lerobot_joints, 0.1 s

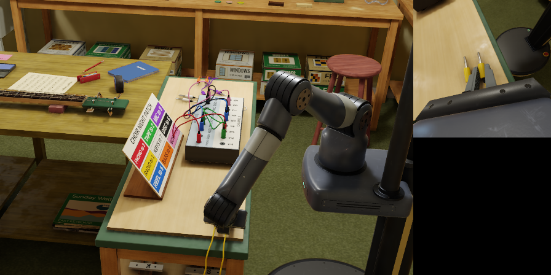R joints -50 67 65 -23 88 -24, 400 266 28, -8 -70 -71, -99 11 0, 14. Torso joints 529. Base. Camera 378 1486 998, 7 -87 -49, -100 -9 2
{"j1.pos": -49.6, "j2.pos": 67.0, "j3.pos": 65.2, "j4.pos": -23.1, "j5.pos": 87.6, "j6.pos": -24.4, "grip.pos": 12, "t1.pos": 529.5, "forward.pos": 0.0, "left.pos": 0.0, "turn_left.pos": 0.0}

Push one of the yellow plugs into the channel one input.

{"j1.pos": -49.7, "j2.pos": 66.6, "j3.pos": 65.4, "j4.pos": -22.9, "j5.pos": 87.8, "j6.pos": -24.5, "grip.pos": 0, "t1.pos": 529.5, "forward.pos": 0.0, "left.pos": 0.0, "turn_left.pos": 0.0}
